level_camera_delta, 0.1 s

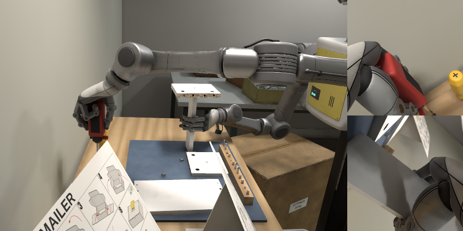R 63 464 1180, -100 -4 4, -4 -1 -100, 22, tips 15 28 131, 26 72 133, 7 61 133, -10 69 128. L -201 355 849, -1 100 9, 100 1 -2, 35, tips 14 -24 133, 25 -76 136, 6 -76 135, -11 -46 60. Base. Camera 590, 2 35 94, 100 -6 0

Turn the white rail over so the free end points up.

R500501500501500500485t493538485i499487497m499496499r500496499 L501500500500500500485t508453479i497526492m499525490r500500500 B500500500
